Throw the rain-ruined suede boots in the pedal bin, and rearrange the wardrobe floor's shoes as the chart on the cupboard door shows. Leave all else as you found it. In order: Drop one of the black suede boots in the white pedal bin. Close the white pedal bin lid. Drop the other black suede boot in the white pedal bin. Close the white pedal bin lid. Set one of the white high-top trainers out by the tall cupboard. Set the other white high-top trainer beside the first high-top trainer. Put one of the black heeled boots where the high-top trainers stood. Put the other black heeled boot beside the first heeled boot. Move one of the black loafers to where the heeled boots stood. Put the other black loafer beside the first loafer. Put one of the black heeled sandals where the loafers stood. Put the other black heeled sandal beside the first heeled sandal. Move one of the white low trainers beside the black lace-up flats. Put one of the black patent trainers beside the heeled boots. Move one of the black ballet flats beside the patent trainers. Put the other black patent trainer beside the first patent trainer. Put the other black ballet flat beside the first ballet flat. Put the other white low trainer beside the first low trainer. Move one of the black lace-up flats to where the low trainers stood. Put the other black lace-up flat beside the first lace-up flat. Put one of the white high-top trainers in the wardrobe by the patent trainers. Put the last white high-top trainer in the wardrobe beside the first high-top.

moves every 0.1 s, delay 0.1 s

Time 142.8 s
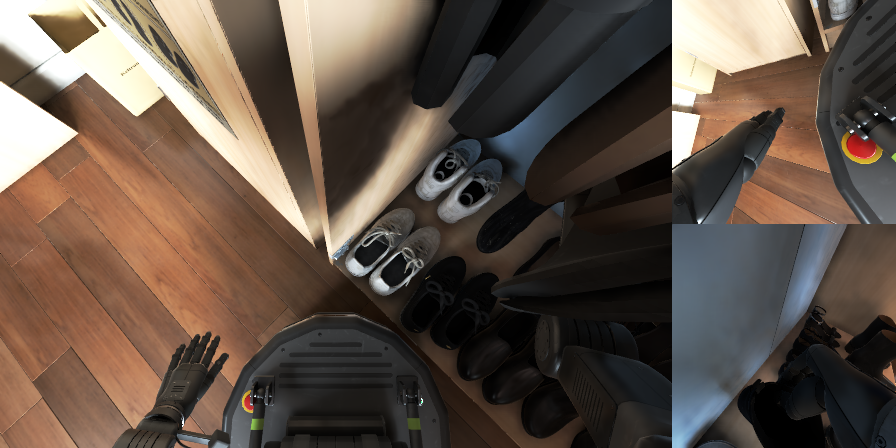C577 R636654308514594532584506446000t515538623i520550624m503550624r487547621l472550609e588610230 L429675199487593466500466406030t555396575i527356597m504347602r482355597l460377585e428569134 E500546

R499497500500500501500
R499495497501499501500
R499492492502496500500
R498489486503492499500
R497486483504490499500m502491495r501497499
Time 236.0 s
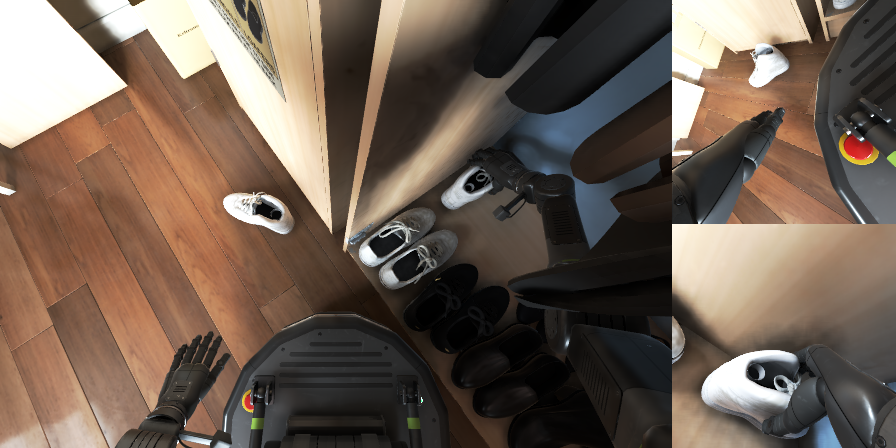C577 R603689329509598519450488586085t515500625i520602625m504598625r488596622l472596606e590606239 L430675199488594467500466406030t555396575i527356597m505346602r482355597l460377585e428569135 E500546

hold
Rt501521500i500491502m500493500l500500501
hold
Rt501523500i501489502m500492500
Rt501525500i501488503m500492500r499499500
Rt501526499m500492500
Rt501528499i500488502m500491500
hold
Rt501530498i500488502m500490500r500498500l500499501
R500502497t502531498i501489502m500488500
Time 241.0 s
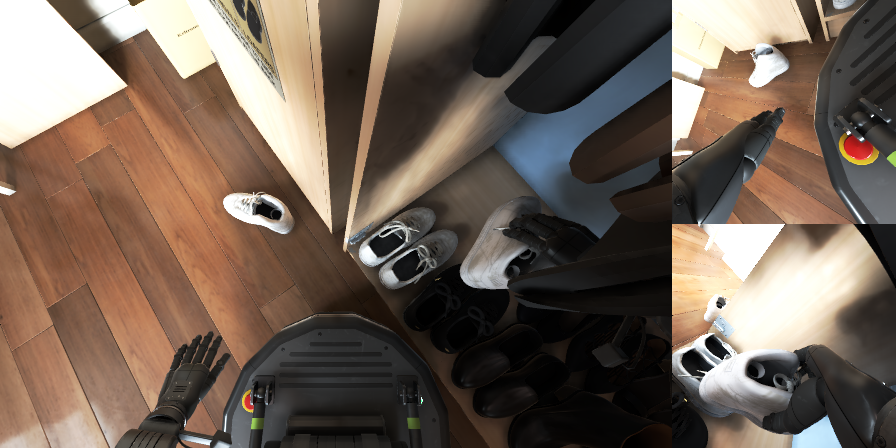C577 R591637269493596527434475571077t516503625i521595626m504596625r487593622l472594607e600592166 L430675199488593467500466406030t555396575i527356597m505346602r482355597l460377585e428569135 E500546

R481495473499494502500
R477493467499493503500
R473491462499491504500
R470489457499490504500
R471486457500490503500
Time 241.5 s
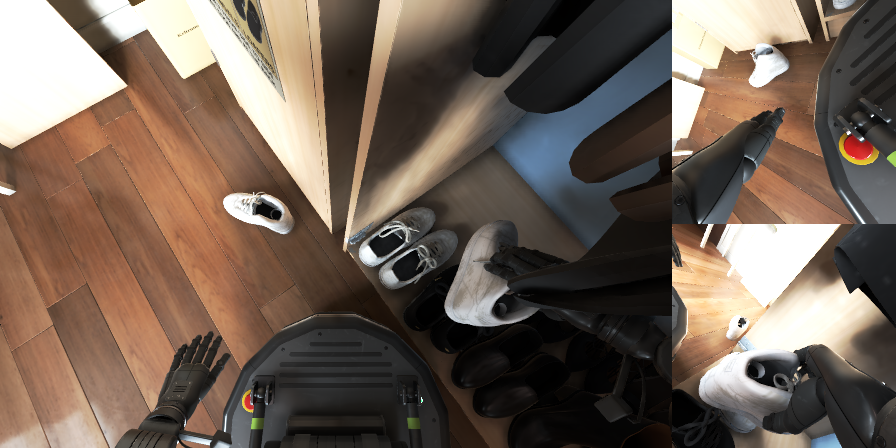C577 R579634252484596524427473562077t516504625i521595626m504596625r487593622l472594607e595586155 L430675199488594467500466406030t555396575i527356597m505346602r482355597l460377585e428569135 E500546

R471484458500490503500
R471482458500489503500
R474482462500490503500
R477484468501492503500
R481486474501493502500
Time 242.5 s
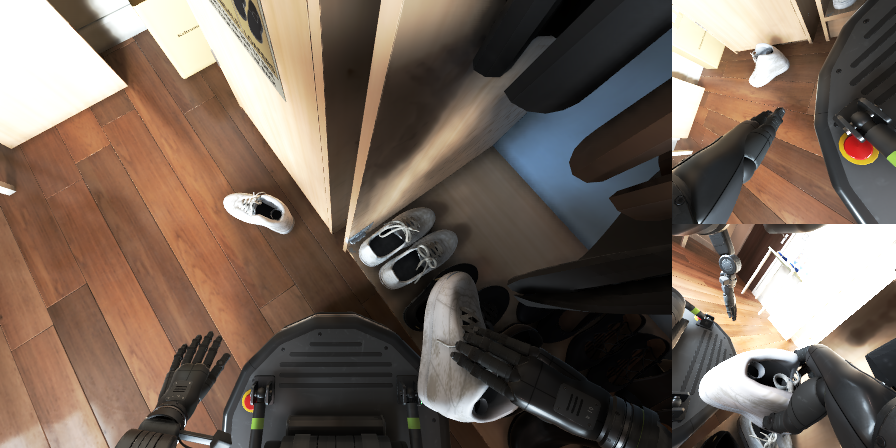C576 R558622222472594519416466542077t516504625i521595626m504596625r487593622l472594607e579563134 L430675199488594467500467406030t555396575i527356597m505346602r482355597l460377585e428569135 E500546

hold
R500498500
B500501501
B500508509
B499521522
B498535537
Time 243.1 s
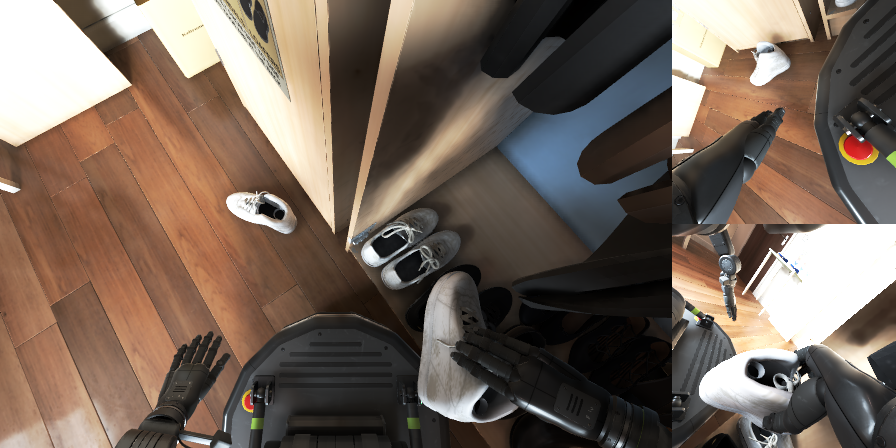C576 R558622222472594519416466542077t516503625i521595626m504596625r487593622l472594607e579563134 L429675199487593467500466406030t555396575i527356597m505346602r482355597l460377585e428569136 E500546

B497547550
B496556560
B496560565
B495563569
B495561567
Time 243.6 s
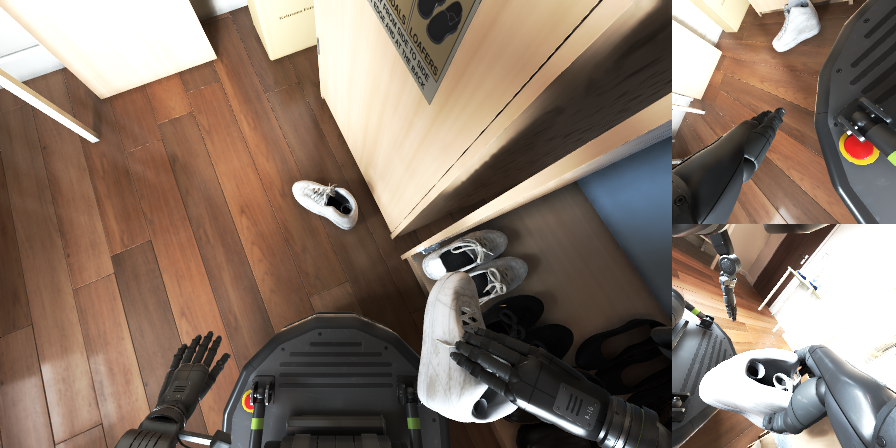C577 R558622222472594519416467542077t516503625i521595626m504596625r487593622l472594607e581562132 L430675199488594467500466406030t555396575i527356597m505346602r482355597l460377585e430569137 E500546

B495558563
B496550554
B498539542
B499527530
B499513515
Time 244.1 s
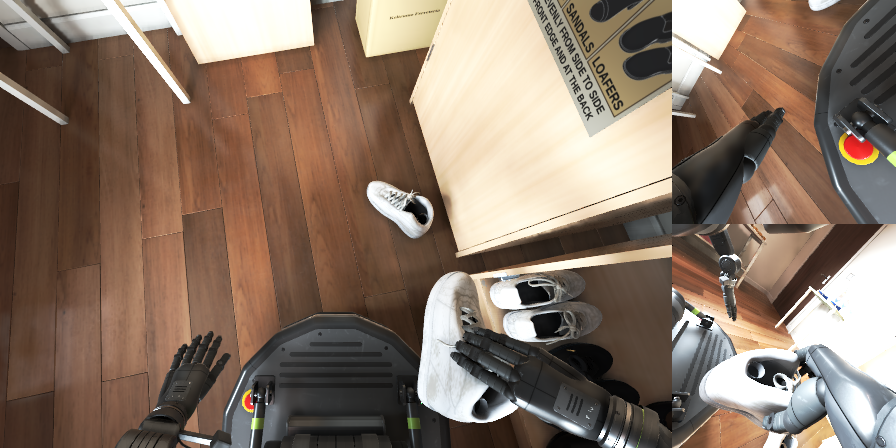C576 R559622222472594519416467542077t516503625i521595626m504597625r487593622l472594607e581563134 L430675199488594467500467406030t555396575i527356597m505346602r482355597l460377585e430569136 E500546

hold
hold
hold
hold
hold
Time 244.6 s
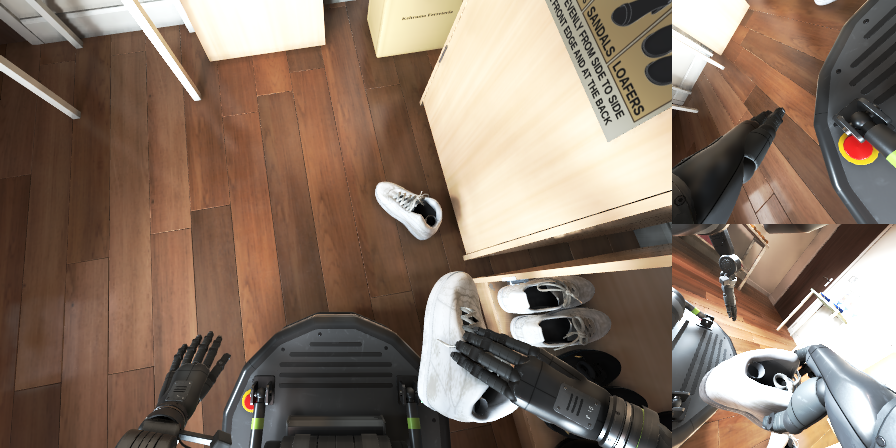C576 R558622222472594519416466542077t516503625i521595626m504596625r487593622l472594607e579563134 L430675199488594467500467406030t555396575i527356597m505346602r482355597l460377585e428569135 E500546

hold
hold
B501500502
B504498511
B509496526
B515493542
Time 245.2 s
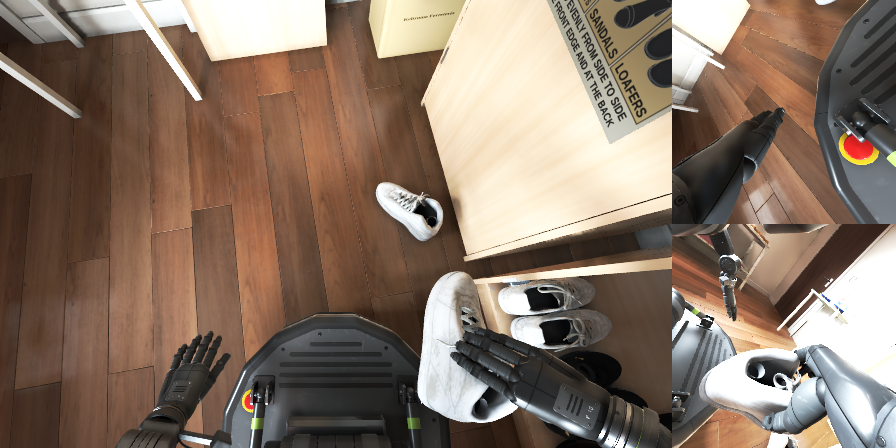C576 R559622222472594519416466542077t516503625i521595626m504596625r487593622l472594607e579563135 L430675199488594467500467406030t555396575i527356597m505346602r482355597l460377585e428569135 E500546

B520492554
B523490564
B525490570
B525490570
B524491566
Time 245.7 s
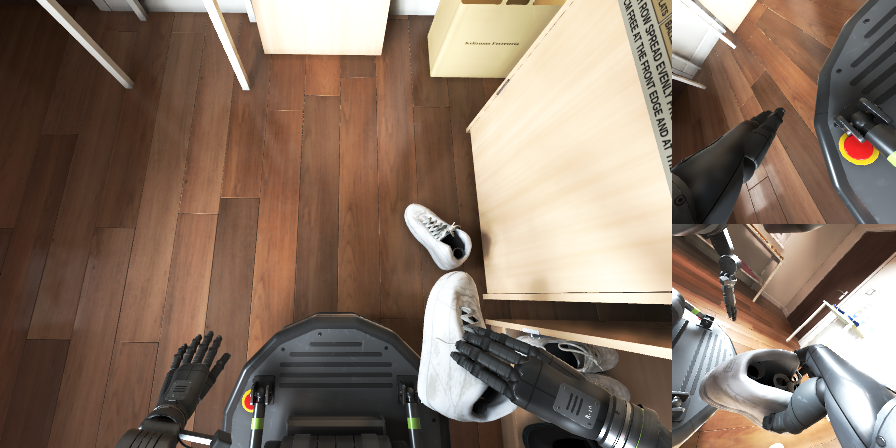C576 R558622222472594519416466542077t516503625i521595626m504596625r487593622l472594607e579563135 L430675199488594467500467406030t555396575i527356597m505346602r482355597l460377585e428569135 E500546

B521491560
B517493549
B512495536
B507497519
hold
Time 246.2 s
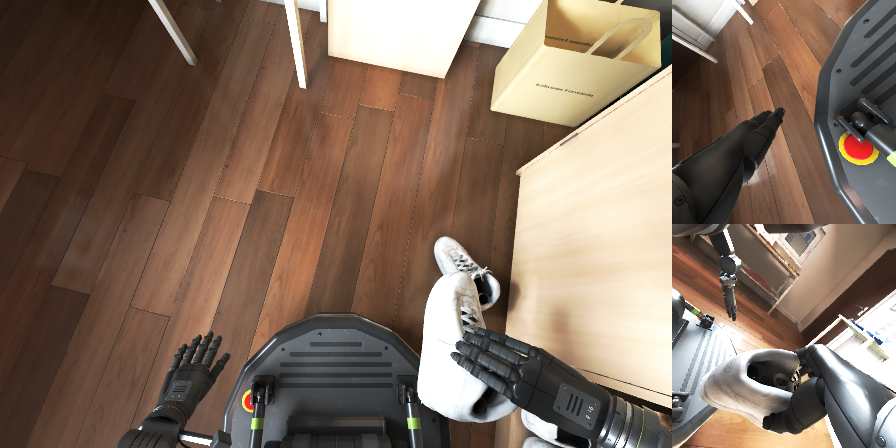C577 R558622222472594519416466542077t516503625i521595626m504597625r487593622l472594607e579563134 L430675199488593467500466406030t555396575i527356597m505346602r482355597l460377585e428569135 E500546

hold
hold
hold
hold
R503508506501499500500
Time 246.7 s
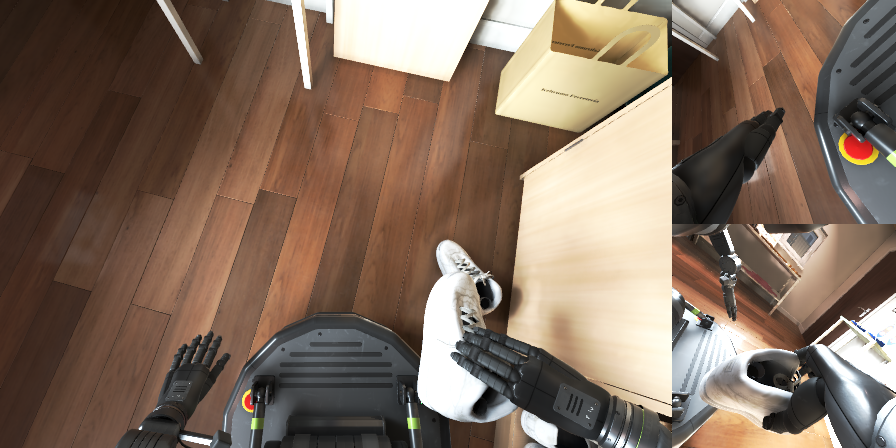C576 R558622222472594519416466542077t516503625i521595626m504597625r487593622l472594607e579563135 L430675199488594467500467406030t555396575i527356597m505346602r482355597l460377585e428569135 E500546

R506518512502499500500
R509527519503498500500
R511532524504497499500
R511536530504496499500
R509537533503495499500
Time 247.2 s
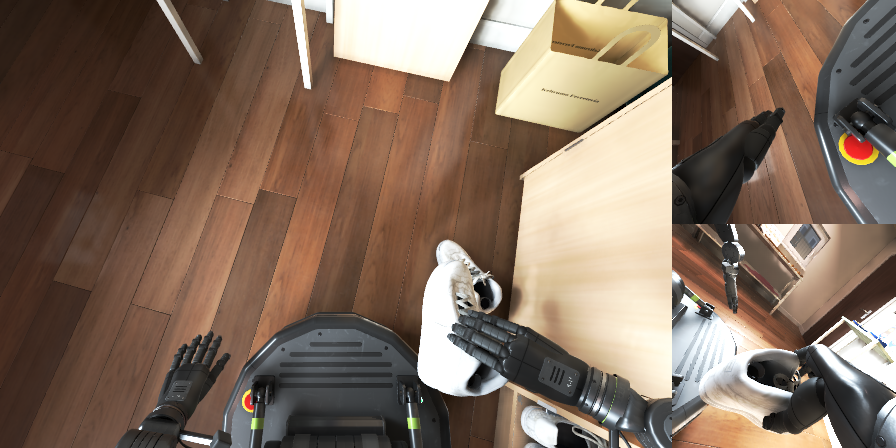C576 R562633229472593522414465538077t516503625i521595626m504597625r487593622l472594607e585574141 L430675199488594467500466406030t555396575i527356597m505346602r482355597l460377585e428569135 E500546

R507539537503494499500
R505538537504494499500
R503539535503493499500
R501540532502492498500
R498543529502492496500
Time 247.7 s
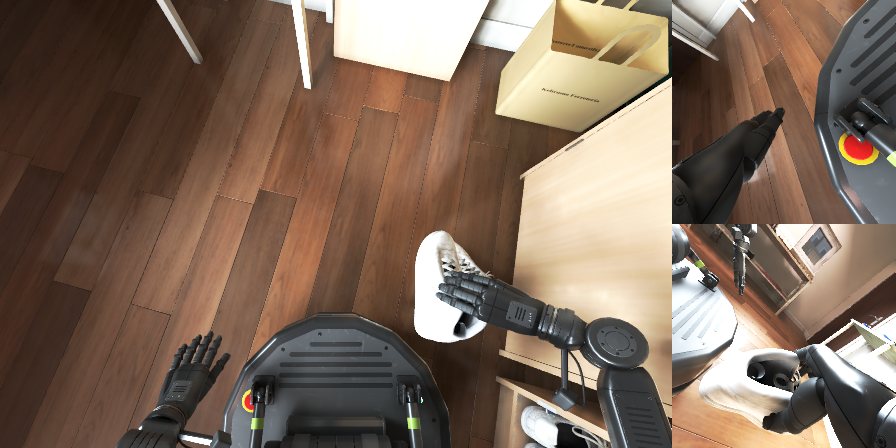C577 R565655248471593524410465526077t516503625i521595626m504596625r487593622l472594607e594594162 L430675199488594467500466406030t555396575i527356597m505346602r482355597l460377585e428569135 E500546

R495545525502492495500
R493546521502490495500
R492547520501489495500
R492546519501487494500
R493544518501485493500
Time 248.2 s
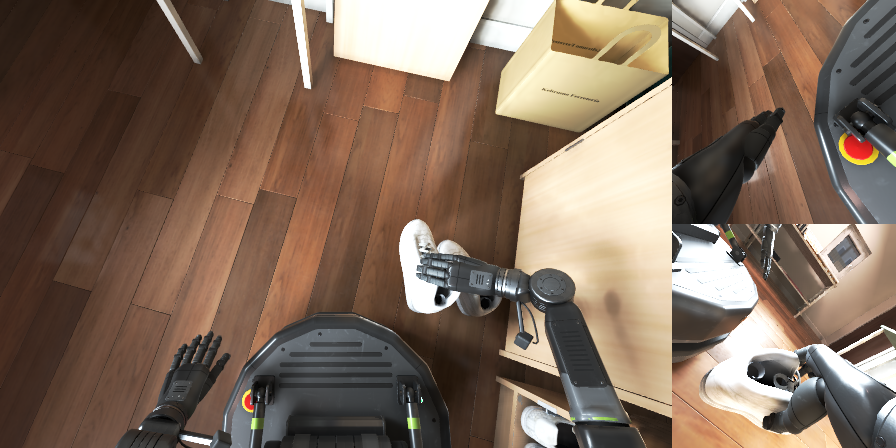C577 R562683262475595520404473507077t516503625i521595626m504596625r487593622l472594607e592609190 L430675199488593467500466406030t555396575i527356597m505346602r482355597l460377585e428569135 E500546

R495540516501485492500
R496535514501486492500
R497528513501489493500
R497522513500494494500
R497518511500499495500
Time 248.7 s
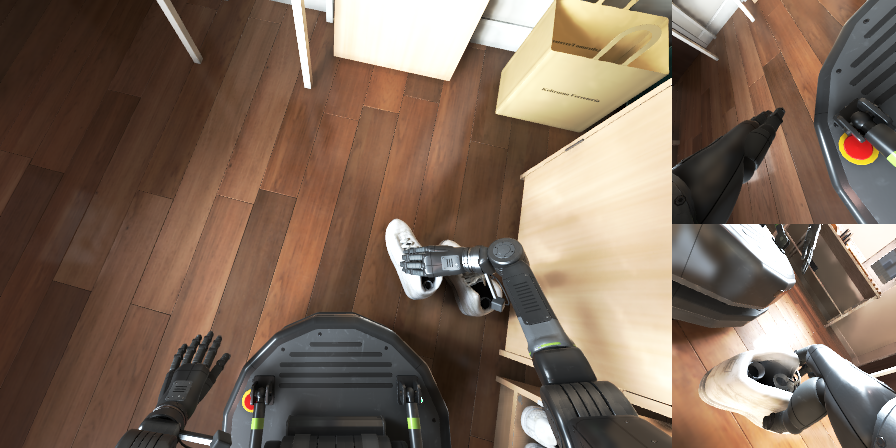C577 R560702269482597516402485484077t516504625i521595626m504597625r487593622l472594607e588613208 L430675199488593467500466406030t555396575i527356597m505346602r482355597l460377585e428569135 E500546

R497516508500503497500
R496515506500505499500
R496515504500505500500
R498515500
R499514497
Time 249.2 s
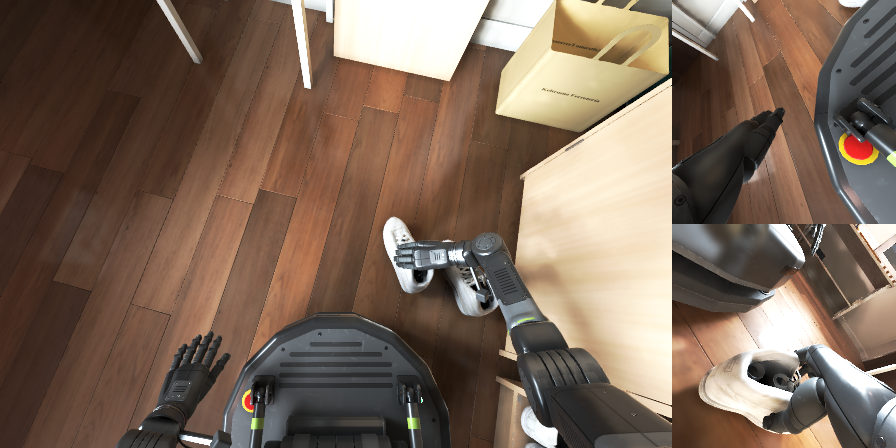C577 R558712273487598516401489488077t516504625i521595626m504597625r487593622l472594607e582615218 L430675199488593467500466406030t555396575i527356597m505346602r482355597l460377585e428569135 E500546

R499511496501501500500
R499509496t501541494r500499500l500499500
R500507496t501529498i499487502m500491501r500502500l500502499
Rt500504502i500500501m500502502r500508500l500507497
Rt500486499i501507499m500508501r500512500l500510495
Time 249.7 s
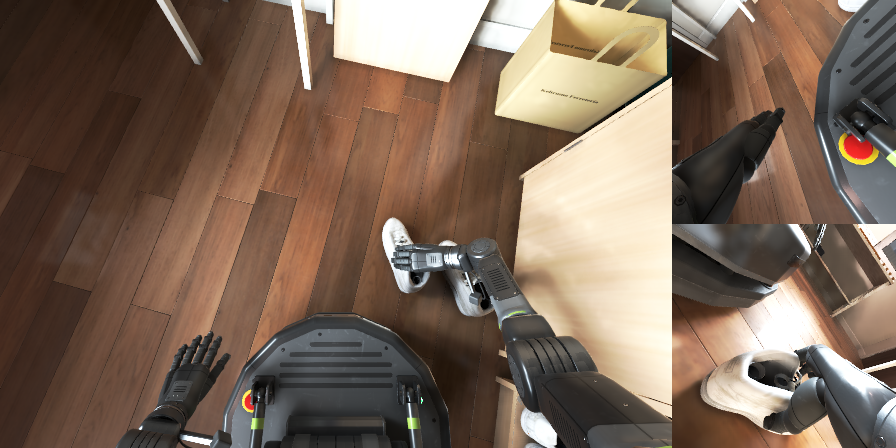C576 R558717273487598517401489489077t515504625i520595626m504596625r487593622l472594607e580616222 L430676199488594467500466406030t555396575i527356597m505346602r482355597l460377585e428570135 E500546

R500505497499499499500t500484498i501509498m501510500r500508500
Rt501486496i501504498m501512499r500506500
R500505496t502493498i501501500m501505500
Ri501500500m500501500
Rm500498500
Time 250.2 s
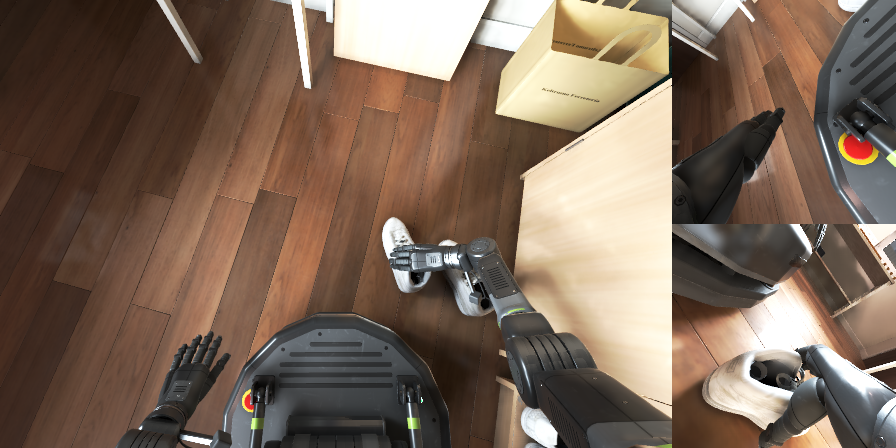C577 R558718272487598516401489489096t514485622i521607623m504608625r487606622l473601604e579615222 L430675199488593467500466406030t555396575i527356597m505346602r482355597l460377585e428569135 E500546

Rt501501500i500497501
R500500498t501504501
R501494498t501506502i500495502
R501487497t502509503i501494502
R502476497t501509503i501494502
R502468497t500506502
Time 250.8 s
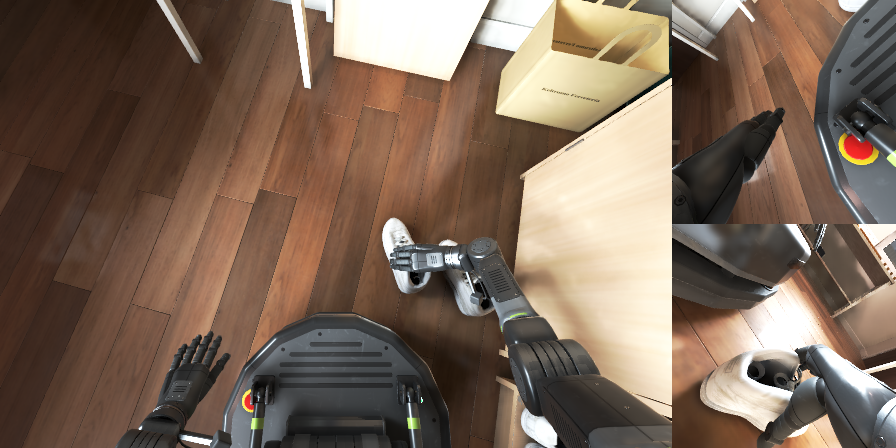C577 R558716272488598516401489489096t516485622i521606624m504606625r487606622l473601604e581615219 L430675199488593467500466406030t555396575i527356597m505346602r482355597l460377585e428569135 E500546

R502463498t500501501i500501500
R502462498t500498500i499502500
R502465499t500498500
R501472499t498499499
R500484499
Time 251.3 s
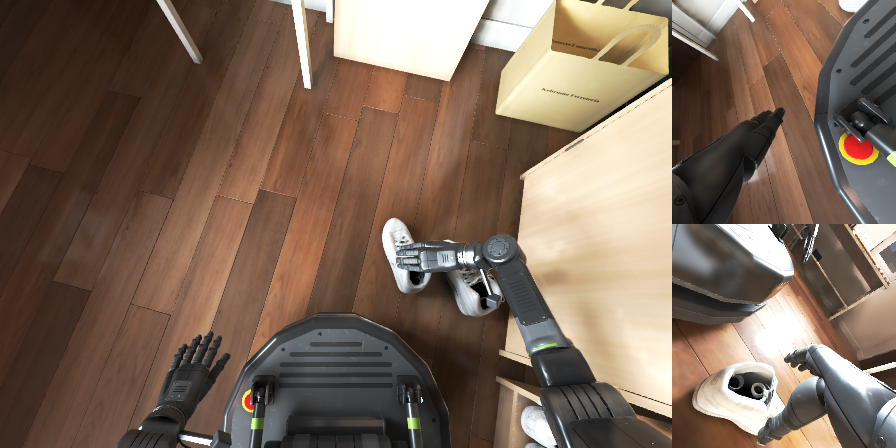C577 R559697271488598516401490489096t517489623i521605624m504606625r487606622l473602604e589613205 L430675199488594467500466406030t555396575i527356597m505346602r482355597l460377585e428569135 E500546

Rt499499500
R500499500
hold
R500499500
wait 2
R500500500
hold
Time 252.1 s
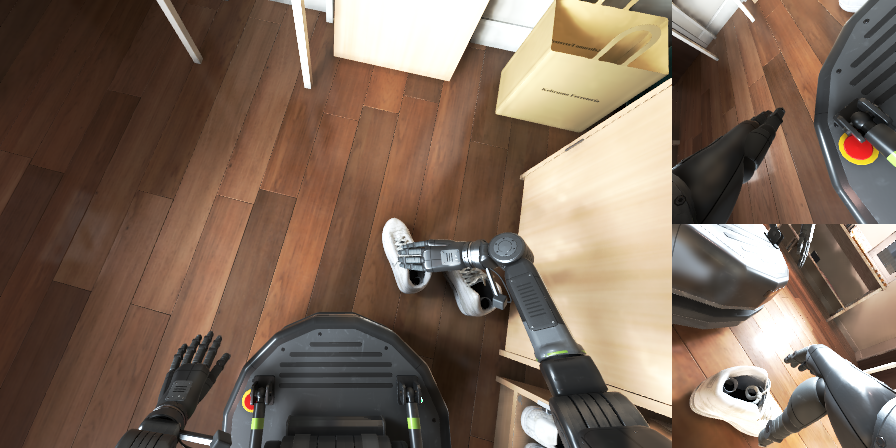C577 R559694271488598516401489489096t515488623i521604625m504606625r487606622l472602604e591612203 L430675199488594467500466406030t555396575i527356597m505346602r482355597l460377585e428569135 E500546

hold
R500499500
hold
R500499499
R499498497500501499500
R497496492499503499500e496501489
R495494487498505499500e495500482
R493491483497506498500e495499476
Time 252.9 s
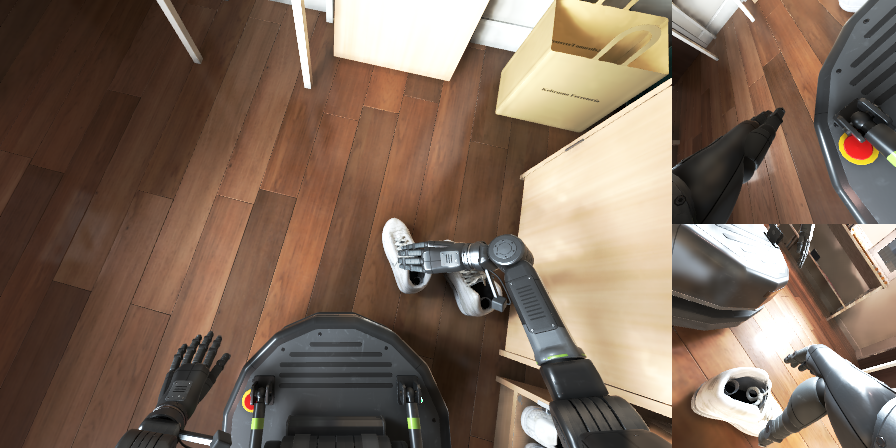C577 R559693269489598516401490491096t515488623i521604625m504606625r487606622l472602604e590612201 L430675199488593467500466406030t555396575i527356597m505346602r482355597l460377585e428569135 E500546

R492487480497508497500e496496471
R492483476496510496500e495494465
R493479474496512496500e494491461
R494475474497514496500e493488459
R496470475498516496500
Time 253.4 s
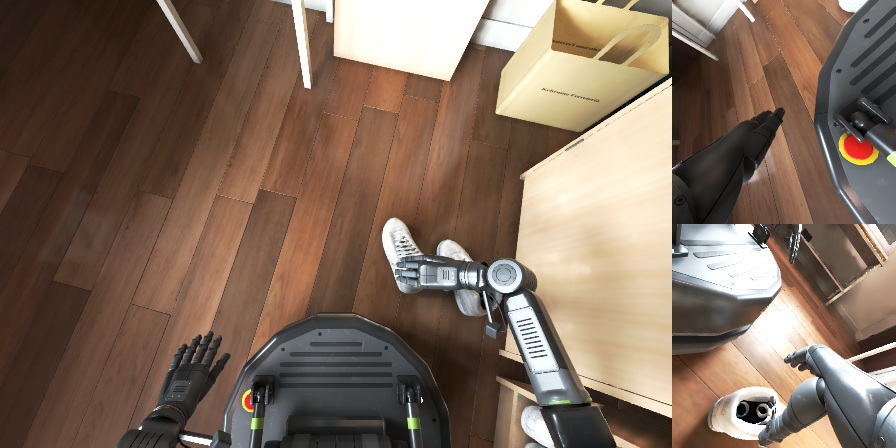C577 R555686258496599510400496507096t515488623i521604625m504606625r487606622l472602604e588609184 L430675199488593467500466406030t555396575i527356597m505346602r482355597l460377585e428569135 E500546

R497467476498516496500
R499465478499516497500
R501465481500515497500e495479465
R501466484500514497500e497478469
R502468488500512498500e497480475
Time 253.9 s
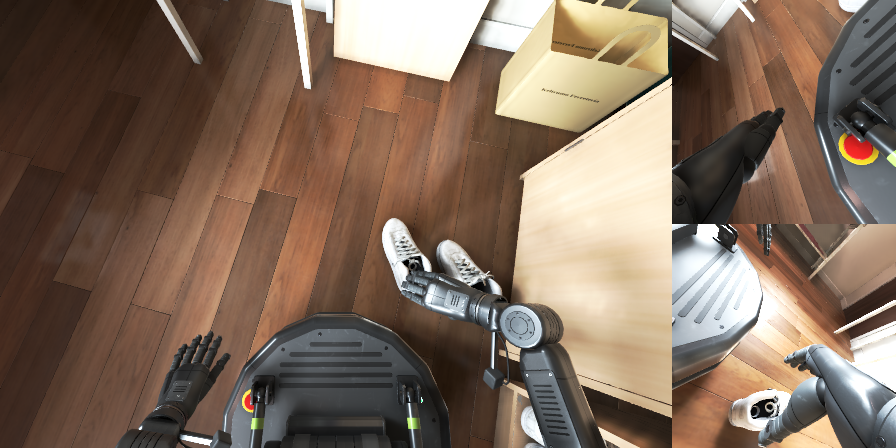C577 R555668246506600508407502536096t515488623i521604625m504606625r487606622l472602604e584599163 L430675199488594467500466406030t555396575i527356597m505346602r482355597l460377585e428569135 E500546

R502472490500510498500e496483479
R502479493501508498500e497487485
R501487496501505499500e498491489
R500493498500502500500
hold
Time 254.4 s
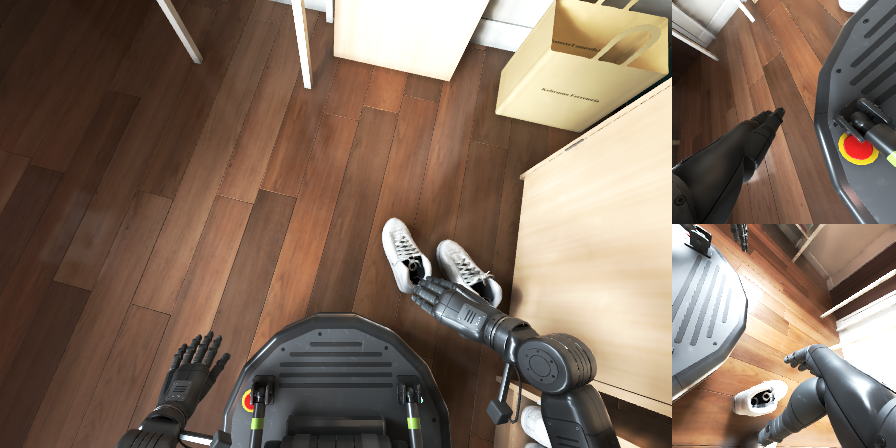C577 R556655241510599508415505552096t515488623i521604625m504606625r487606622l472602604e583591153 L430675199488594467500466406030t555396575i527356597m505346602r482355597l460377585e428569135 E500546

hold
hold
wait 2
R501502499499502500500
R505506494497507499500e498496496
R509512488494513497500e497493492
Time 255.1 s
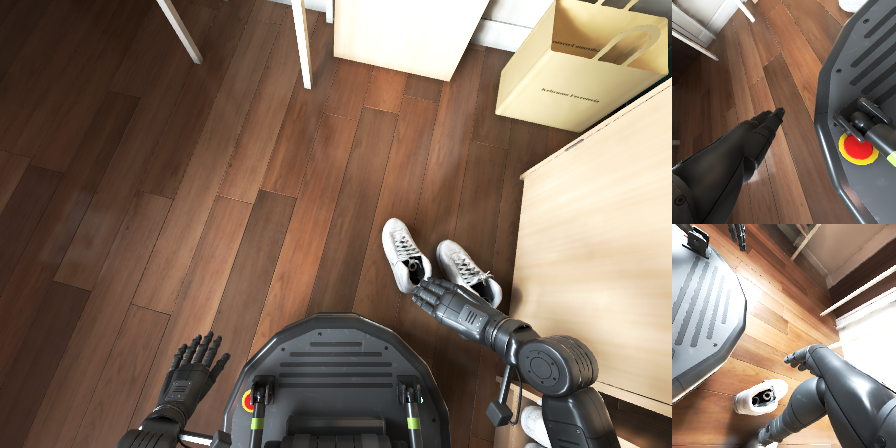C577 R556656240510599506416505554096t515488623i521604625m504606625r487606622l472602604e582591153 L430675199488594467500466406030t555396575i527356597m505346602r482355597l460377585e428569135 E500546

R512517481492518496500e495490489
R515520475491523496500e493486486
R517521470490526495500e492483483
R518522465491528495500e490481483
R517520463492528494500e488481483
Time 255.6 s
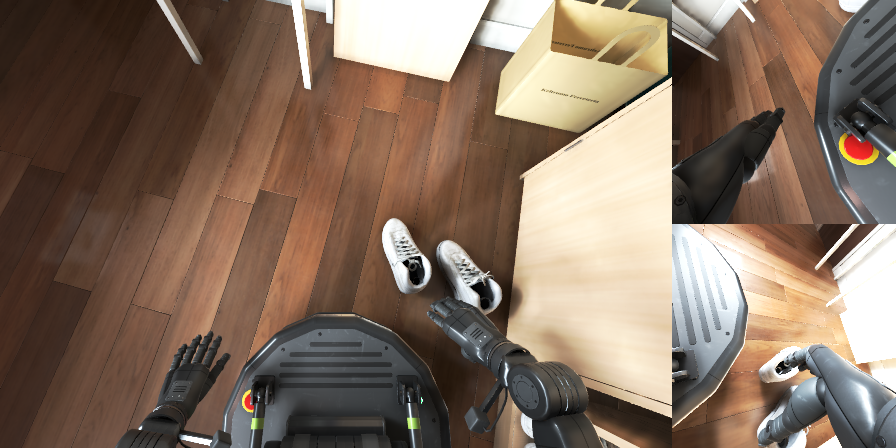C576 R564666227516598485444522580096t515488623i521604625m504606625r487606622l472602604e580585146 L430675199488594467500467406030t555396575i527356597m505346602r482355597l460377585e428569135 E500546

R517517461494527494500e490478483
R514514462496525494500e490478484
R511510465497521495500e489480486
R508507469498518496500e492483490
R506504476499514497500e493486492
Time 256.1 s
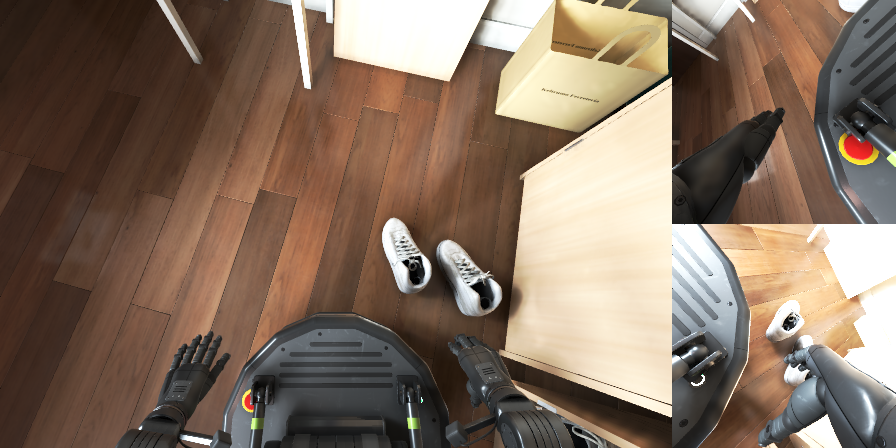C576 R572674206515594469487533594096t515488623i521604625m504606625r487606622l472602604e574574138 L430675199488594467500467406030t555396575i527356597m505346602r482355597l460377585e428569135 E500546

R504503483499509498500e496490494
R502501490499505499500
hold
hold
hold
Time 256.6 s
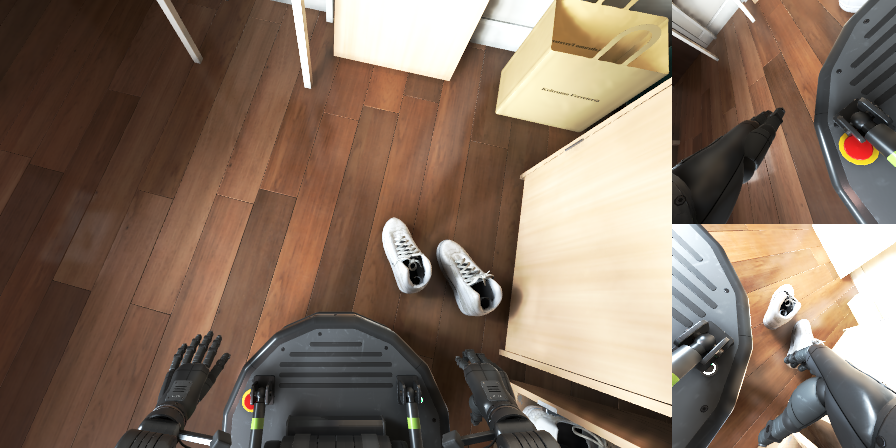C577 R573674200513593467499534594096t515488623i521604625m504606625r487606622l472602604e572569135 L430675199488594467500467406030t555396575i527356597m505346602r482355597l460377585e428569135 E500546

hold
hold
R500500501
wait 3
Lt504502501i500502503m500501501r500500501
Lt520521513i499511512m500508508r501511511l500502503
Lt520550531i498523520m501523517r503555524l503525517
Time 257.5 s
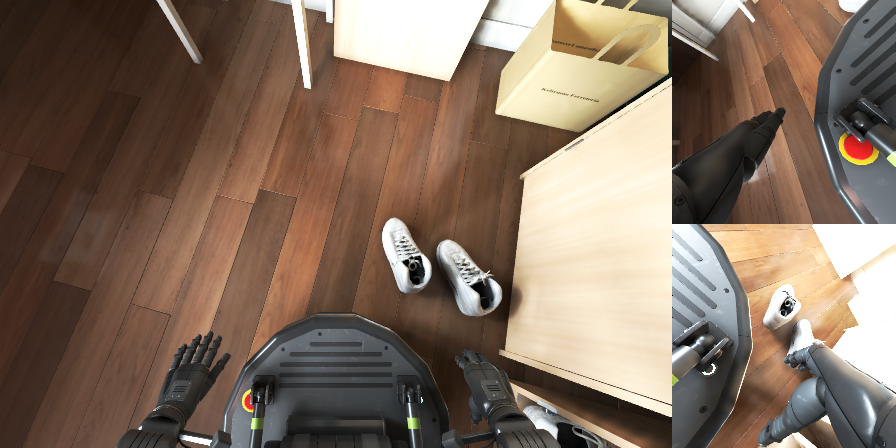C577 R573675200513593467498534594096t515488623i521604625m504606625r487606622l472602604e572569135 L430675199488594467500467406031t558398575i527357598m505347602r482355597l460377585e428569135 E500546

Lt497578545i497531522m502538521r506594500l512566512
Lt453591538i498521514m502537515r507588459l517578482
Lt442570519i499514507r505548448l513555461
Lt456539504i500508504m500510502r502511467l508518466
Lt481517497i500505502m500503500l504501484
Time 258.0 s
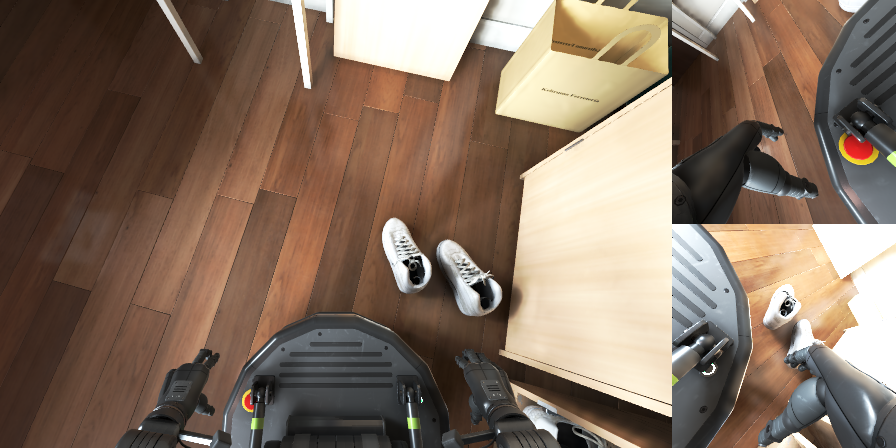C577 R573675200513593467498534594096t515488623i521604625m504606625r487606622l472602604e572569135 L430675199488594467500467406096t527502626i524392623m507392625r490460572l477461570e428569135 E500546

Lt493506498r500500496l502499493
L501500502r500500498l501500496
L506500507500499499500e497505503
L514500516501498497500e496512507
L523499527502498496500e491519512
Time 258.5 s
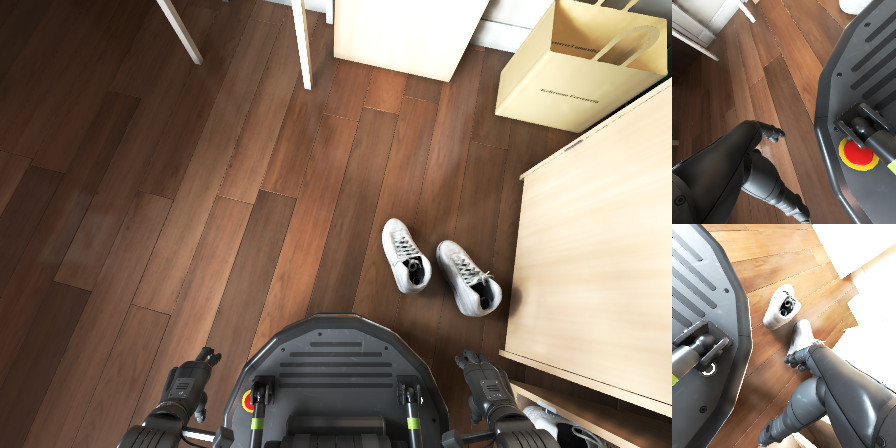C576 R573675200513593467498534594096t515488623i521604625m504606625r487606622l472602604e572570136 L432676202489594467500467406096t515512623i524394624m506393625r490460566l478461560e428571136 E500546

L530497536502497495500e488526517
L534492543502495495500e486531523
L536489546503494495500e484534528
L536483548505493497500e481535534
L533479547506492498500e480534539
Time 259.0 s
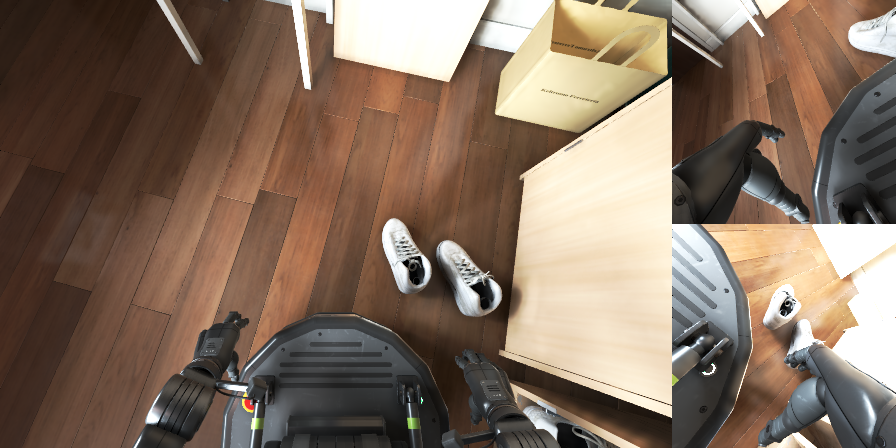C576 R573675200513593467498534594096t515488623i521604625m504606625r487606622l472602604e572570135 L449672222499596471505471404096t515512623i524394624m506393625r490460566l478461559e422584146 E500546

L527474545507491499500e479531543
L521471541508490500500e479527545
L515470536509489501500e480523545
L509471531510488501500e482518543
L504472526510488501500e483513540
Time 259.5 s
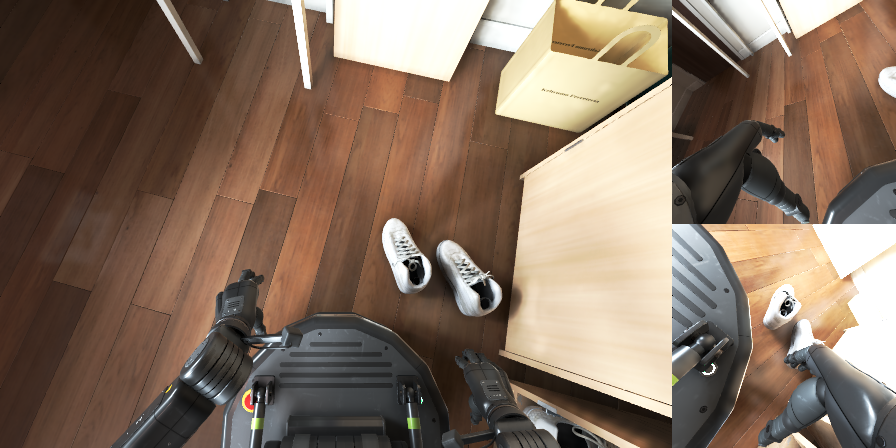C577 R573675200513593467498534594096t515488623i521604625m504606625r487606622l472602604e572570135 L461658245503599487523486404096t515512623i524394624m507393625r490460566l478461559e411600168 E500546

L501474521510489501500e486508535
L499478516509490501500e488505529
L498484511507493500500e491503521
L498490507504496500500e494502514
L499495503502498500500e498501507
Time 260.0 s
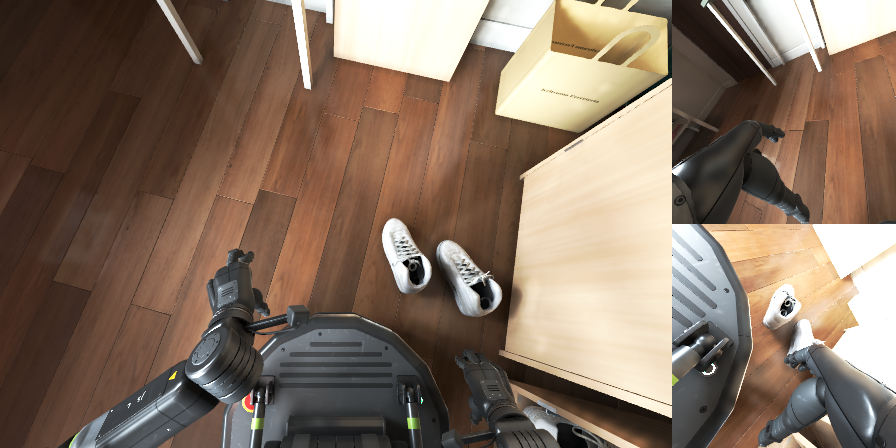C577 R573675200513593466498534594096t515488623i521604625m504606625r487606622l472602604e572570135 L461646254502600503540502408096t515512623i524394624m507393625r490460566l478461559e404604185 E500546

hold
hold
hold
B499500498
B498499492
B496497483
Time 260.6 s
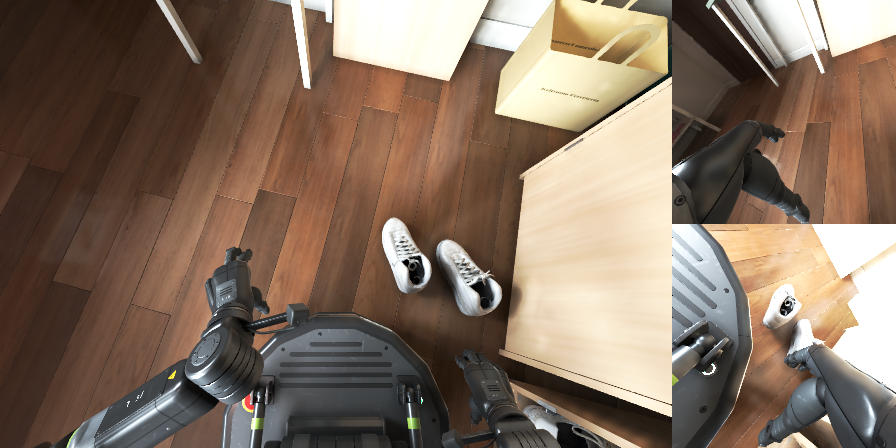C577 R573675200513593466499534594096t515488623i521604625m504606625r487606622l472602604e572569135 L461646255502600504541503409096t515512623i524394624m507393625r490460566l478461559e403605186 E500546

B494496474
R500500500 B492495465
B490494458
B489492451
B487491444
